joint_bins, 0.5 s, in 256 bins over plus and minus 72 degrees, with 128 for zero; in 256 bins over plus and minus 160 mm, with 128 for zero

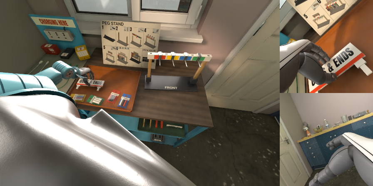R joints -53 13 28 109 40 23 62, 233 -493 100, 93 16 -34, 25 -93 25, 96, tips 15 -12 123, 21 106 124, 4 106 125. L joints -41 47 36 103 42 -45 26, 281 601 45, -1 0 -100, -85 -53 1, 38, tips 15 -20 124, 21 -73 125, 4 -75 125. Torso joints 358. Base. Head 38 55. Camera 108 44 602, 45 35 -82, 62 -79 0

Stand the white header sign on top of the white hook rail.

128 128 128 128 128 128 128 255 128 128 128 128 128 128 128 128 128 127 128 130 130 129 126 128 63 128 123 127 128 131 127 128 130 127 128 128 128 128 128 128
